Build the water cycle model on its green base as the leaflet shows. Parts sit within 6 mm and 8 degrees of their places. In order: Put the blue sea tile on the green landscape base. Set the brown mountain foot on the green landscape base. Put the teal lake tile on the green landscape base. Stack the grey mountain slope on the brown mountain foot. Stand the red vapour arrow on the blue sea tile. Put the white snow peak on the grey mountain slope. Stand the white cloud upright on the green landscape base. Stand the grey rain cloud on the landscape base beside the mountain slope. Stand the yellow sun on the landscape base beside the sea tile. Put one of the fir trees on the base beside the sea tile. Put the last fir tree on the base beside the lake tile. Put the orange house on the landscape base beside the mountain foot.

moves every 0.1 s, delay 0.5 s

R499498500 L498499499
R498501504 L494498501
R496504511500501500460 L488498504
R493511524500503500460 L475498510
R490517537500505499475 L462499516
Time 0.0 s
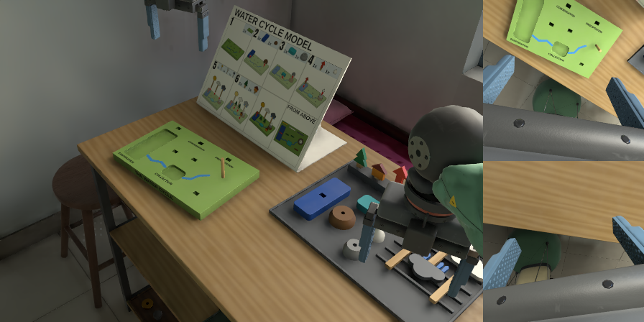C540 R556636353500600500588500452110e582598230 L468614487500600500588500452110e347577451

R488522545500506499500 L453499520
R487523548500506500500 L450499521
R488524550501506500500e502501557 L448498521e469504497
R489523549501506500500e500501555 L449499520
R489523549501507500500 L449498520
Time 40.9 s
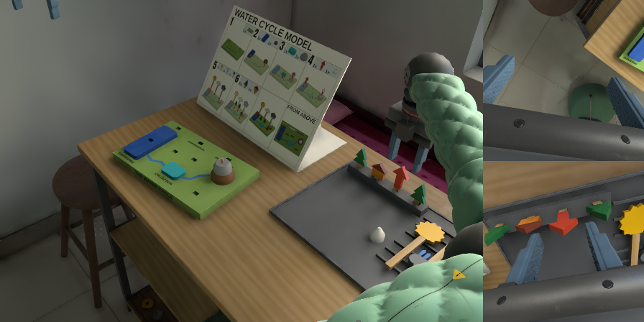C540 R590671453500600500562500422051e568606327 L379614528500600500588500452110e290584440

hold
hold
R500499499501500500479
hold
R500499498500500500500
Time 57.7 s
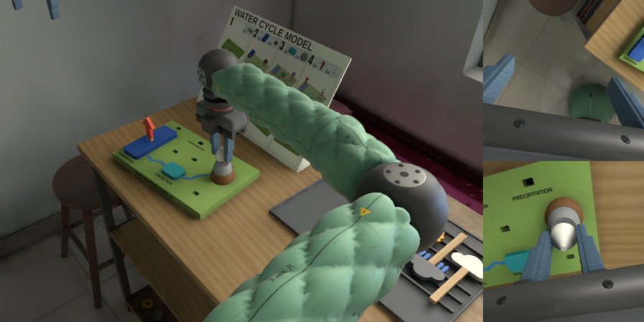C540 R490675466500600500573500432029e548607354 L379614528500600500588500452110e291584440

hold
hold
hold
R500499499500500500511
hold
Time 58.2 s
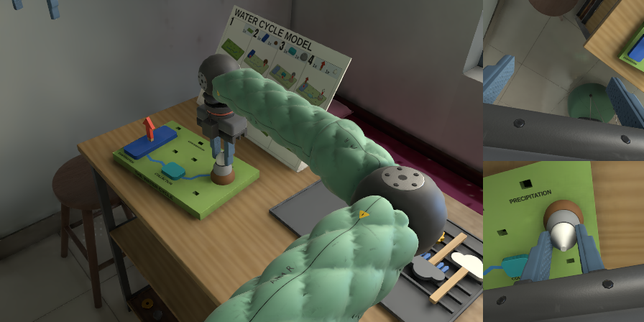C540 R490677466500600500573499432029e548609354 L380614528500600500588500452110e291584440

hold
hold
R501493498
R501485498
R504472496500503501500
R510457493499508502500
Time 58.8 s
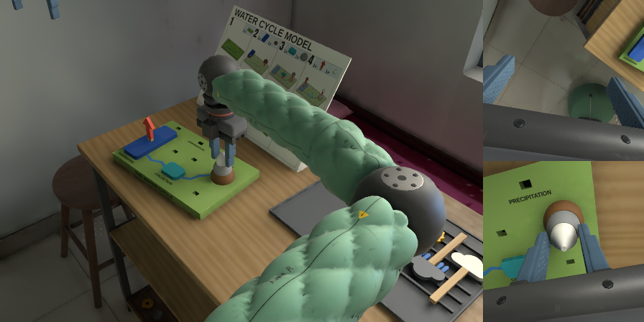C540 R490678466501600500573499432040e548609354 L379614528500600500588500452110e291584440

R522450487498517503482e508479491
R535455480495527504500e515483482
R545467474493534505500e519492478
R551477472491538505500
R552488471490540504500
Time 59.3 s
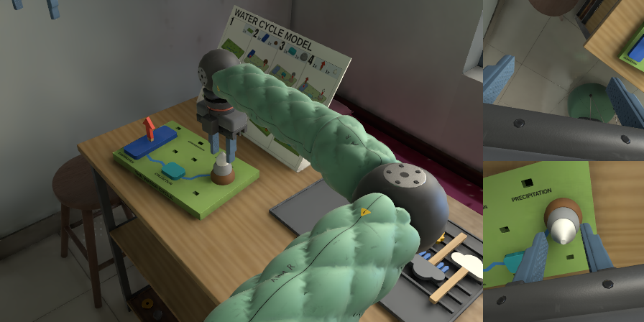C540 R490673466500600499572500431040e549606353 L379614528500600500588500452110e291584440

R552495471489540503500
R551499470488539502500
R551502470486539501500
R551505471485538500500e511505482
R552508471485538499500e510504483
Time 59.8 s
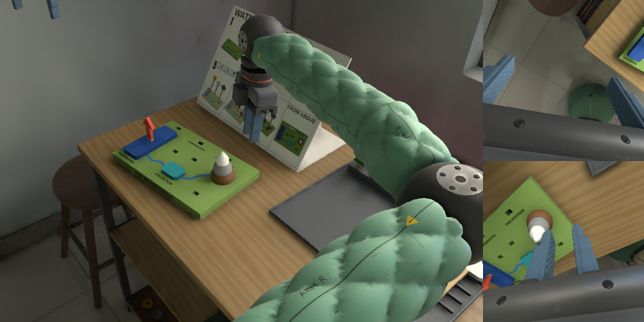C540 R509653456491599493531496405022e559598340 L380614528500600500588500452110e291584440

R551509471484538498500e508505486
R553511470483538498500e508507486
R553511470482537497500e506507490 Le509504505
R552511470481536496500e504507493
R552514470479536495500e501508497
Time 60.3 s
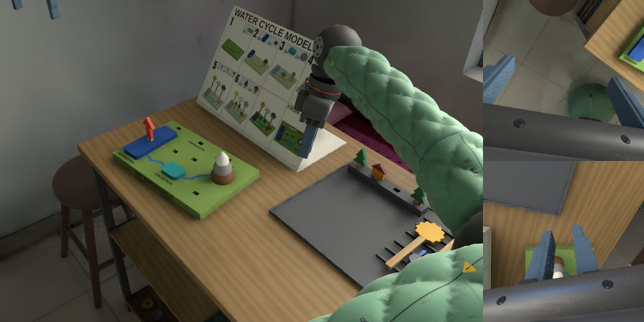C540 R535654440477596481462473412022e569599324 L379614528500600500588500452110e290584440

R551512472479535494500 Le511499505
R551512471478534493500
R552512470477533493500
R552516470476532492500
R552515471475532491500
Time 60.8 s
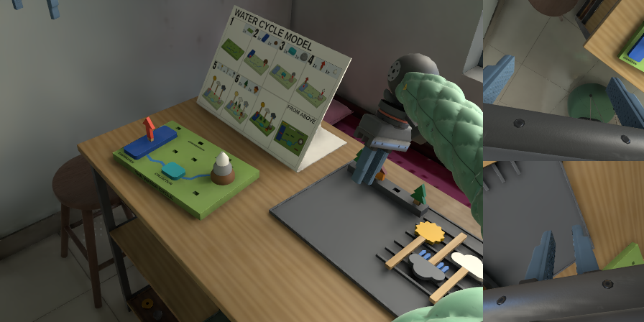C540 R562660425464589472417456467022e575600313 L379615528500600500588500452110e290585441

R549516473475529491500
R541517476478524492500e486510530 Le510503505
R532516481482519493500e483501536 Le510504505
R522511487488512494500e483502534
R511509493494506496500e486508527
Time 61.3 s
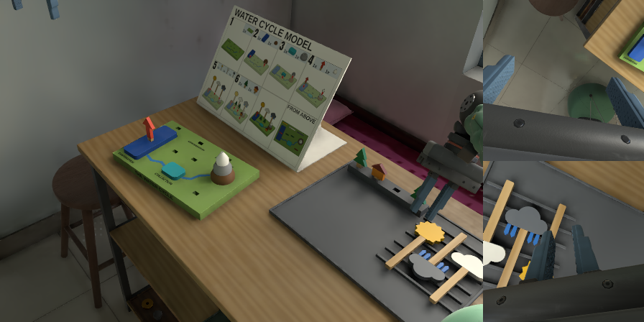C540 R589667409453580462414467538022e577602310 L379614528500600500588500452110e290585440

hold
R501502497
R500499499500500500500
hold
hold
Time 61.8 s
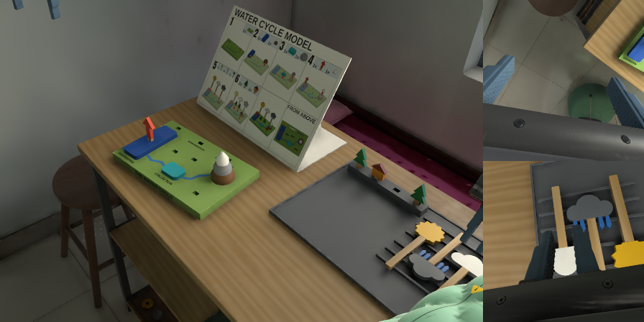C540 R609676398445571456436497577022e573603317 L380614528500600500588500452110e290585441

R497505496
R495512495
R493519493
R492522493
R493520494
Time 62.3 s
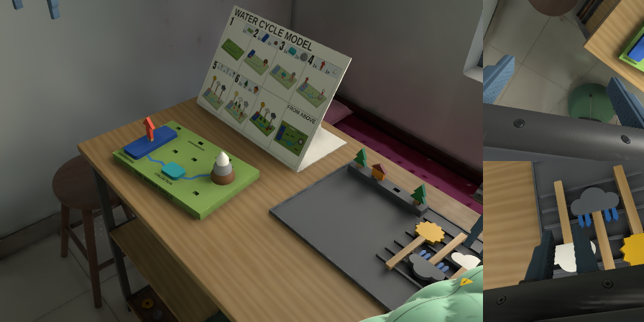C540 R610678398445571456438500578022e572603319 L380614528500600500588500452110e291586441

R495515495
R497508497
hold
hold
R500498498500500500485
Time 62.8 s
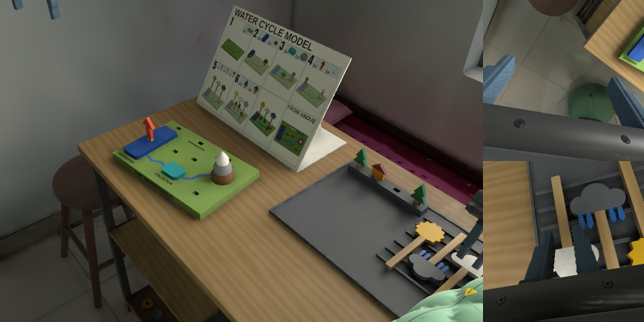C540 R608685396445571456438500578022e574606316 L380614528500600500588500452110e291586441

hold
hold
R499498499
R499497499
R499490499
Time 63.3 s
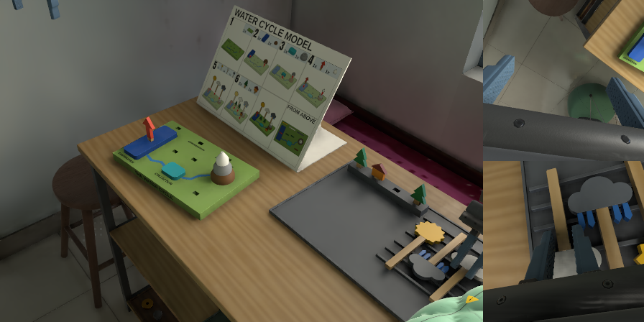C540 R606690395445571456438500578022e574608316 L380614528500600500588500452110e291586441

R497481500501500499500
R490468505503500498500
R481460512505500496500e499477502
R471461520507500494500
R464467525508500492500
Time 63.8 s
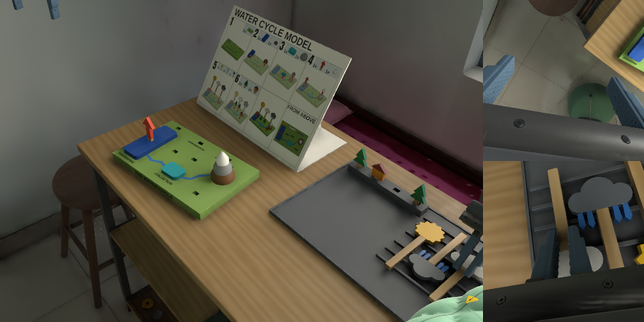C540 R606689395445571456438500578013e574608316 L380614528500600500588500452110e291586441

R460475528510500491500
R459479530511500491500
R457483531511500491500e493483510
R456486531511499491500
R456488532511499491500
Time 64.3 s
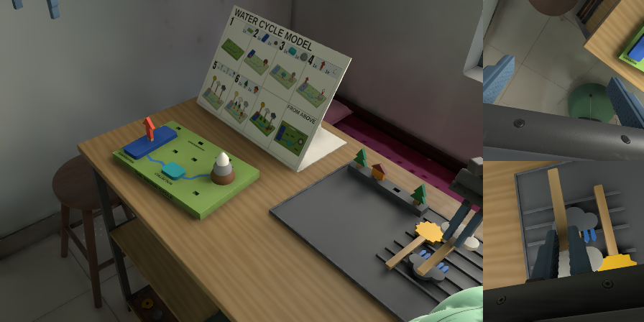C540 R597673402450578462437498578013e576595310 L380614528500600500588500452110e290585441

R455489533511500490500
R456491532511500490500
R455492533512499489500e486487523
R455494533512499489500e484488527
R455493533511499490500e482488529
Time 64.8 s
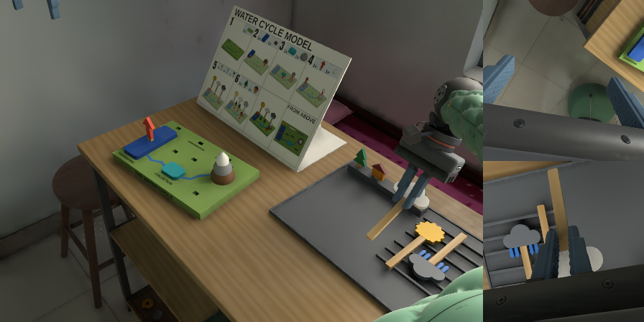C540 R576664419466591477436495577013e575583308 L380614528500600500588500452110e291585441

R455494533511499490500e480489531
R456495533511499489500e478489532
R456495532511499489500e476490534
R455495533511499489500e472488537
R456495532511499489500
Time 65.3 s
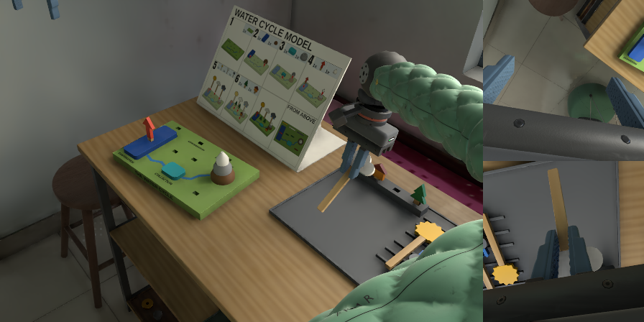C540 R553661437484599495434493575013e570575315 L379614528500600500588500452110e291585441

R455495533511499489500
R455496533511499489500
R455496533511499489500
R456496532511499489500e456491542
R455496532511500488500
